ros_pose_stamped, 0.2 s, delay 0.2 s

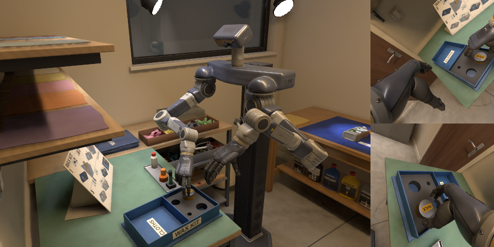R 426 136 889, 1 0 -100, 69 72 0, 66, tips 15 6 124, 24 87 125, 6 88 126, -10 40 66, -21 39 59. L 417 361 1062, 0 0 -100, -94 33 0, 96, tips 15 12 123, 21 -106 124, 4 -106 125, -13 -107 122, -28 -104 102. Base. Camera 955 988 1576, -49 -80 -35, -85 53 -3
right_pose: {position: {x: 0.4262, y: 0.1365, z: 0.8886}, orientation: {x: 0.372, y: 0.928, z: 0.001, w: 0.002}}
right_gripper: {position: 0.0665}
right_thumb: {thumb_x: 0.0150, thumb_y: 0.0060, thumb_z: 0.1245}
right_index: {index_x: 0.0242, index_y: 0.0874, index_z: 0.1254}
right_middle: {middle_x: 0.0064, middle_y: 0.0876, middle_z: 0.1256}
right_ring: {ring_x: -0.0102, ring_y: 0.0402, ring_z: 0.0655}
right_little: {little_x: -0.0212, little_y: 0.0390, little_z: 0.0595}
left_pose: {position: {x: 0.4174, y: 0.3609, z: 1.0624}, orientation: {x: -0.577, y: 0.817, z: 0.000, w: 0.001}}
left_gripper: {position: 0.0960}
left_thumb: {thumb_x: 0.0151, thumb_y: 0.0120, thumb_z: 0.1231}
left_index: {index_x: 0.0211, index_y: -0.1057, index_z: 0.1242}
left_middle: {middle_x: 0.0040, middle_y: -0.1062, middle_z: 0.1253}
left_ring: {ring_x: -0.0125, ring_y: -0.1069, ring_z: 0.1216}
left_little: {little_x: -0.0281, little_y: -0.1044, little_z: 0.1022}
base: {forward: 0.0000, left: 0.0000, turn_left: 0.000}

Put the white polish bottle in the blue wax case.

right_pose: {position: {x: 0.4249, y: 0.1035, z: 0.9452}, orientation: {x: 0.376, y: 0.927, z: 0.001, w: -0.002}}
right_gripper: {position: 0.0667}
right_thumb: {thumb_x: 0.0151, thumb_y: 0.0066, thumb_z: 0.1244}
right_index: {index_x: 0.0242, index_y: 0.0880, index_z: 0.1254}
right_middle: {middle_x: 0.0063, middle_y: 0.0878, middle_z: 0.1256}
right_ring: {ring_x: -0.0103, ring_y: 0.0402, ring_z: 0.0654}
right_little: {little_x: -0.0207, little_y: 0.0390, little_z: 0.0599}
left_pose: {position: {x: 0.4174, y: 0.3611, z: 1.0624}, orientation: {x: -0.577, y: 0.817, z: 0.000, w: 0.001}}
